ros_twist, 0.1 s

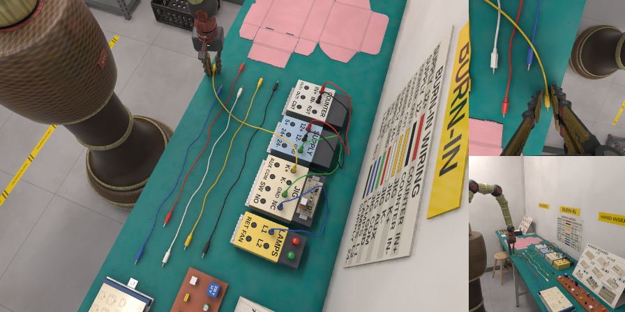R 520 100 23, -1 3 -100, -100 0 1, 19. Base. Camera 711 -587 895, -8 38 -92, 99 11 -5

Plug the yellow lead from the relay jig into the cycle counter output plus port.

twist: {linear: {x: -0.006, y: 0.007, z: -0.007}, angular: {x: 0.00, y: 0.00, z: 0.00}}
gripper: {position: 0.019}
cmd_vel: {linear: {x: 0.000, y: 0.000}, angular: {z: 0.00}}
